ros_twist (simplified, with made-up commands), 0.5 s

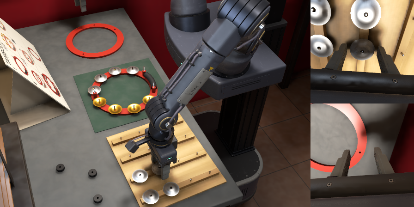R 430 -401 911, 0 0 -100, 21 -98 0, 44. L 410 407 829, 0 0 -100, 5 -100 0, 56. Camera 681 1041 1766, -27 -66 -70, -93 37 0

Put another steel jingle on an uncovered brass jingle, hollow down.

right_twist: {linear: {x: 0.000, y: 0.000, z: 0.000}, angular: {x: 0.00, y: 0.00, z: 0.00}}
right_gripper: {position: 0.044}
left_twist: {linear: {x: 0.001, y: 0.000, z: 0.001}, angular: {x: 0.00, y: 0.00, z: 0.00}}
left_gripper: {position: 0.039}
